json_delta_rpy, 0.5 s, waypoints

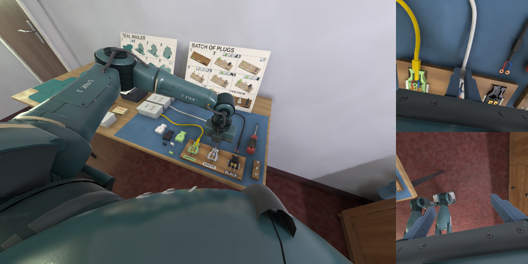R 328 -350 201, 0 0 -100, 0 -100 0, 110. L 429 83 27, 0 0 -100, 1 -100 0, 10. Base. Head 23 49. Camera 100 30 482, 61 26 -75, 39 -92 0

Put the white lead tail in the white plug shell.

{"right": {"position": {"x": 0.5, "y": 0.6, "z": 0.6}}, "left": {"position": {"x": 0.0, "y": 0.0, "z": 4.0}, "rotation": {"roll": 0.0, "pitch": 0.1, "yaw": 0.2}, "grip": 0.00}, "base": {"forward": -0.3, "left": 0.3, "turn_left": 0.0}, "head": {"pan": -0.1, "tilt": 0.0}}
